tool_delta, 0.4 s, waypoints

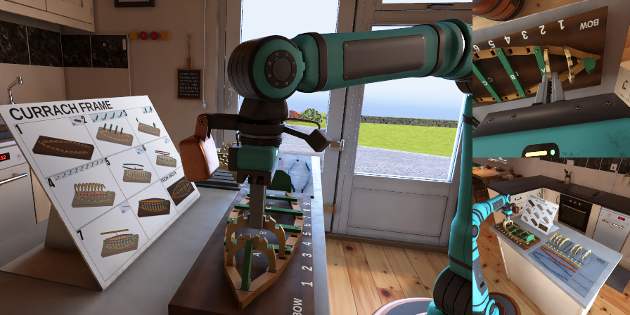R 39 206 459, 0 100 0, -21 0 -98, 5. Camera 309, 1 23 97, 100 -3 0

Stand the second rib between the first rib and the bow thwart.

R500500511500500500495
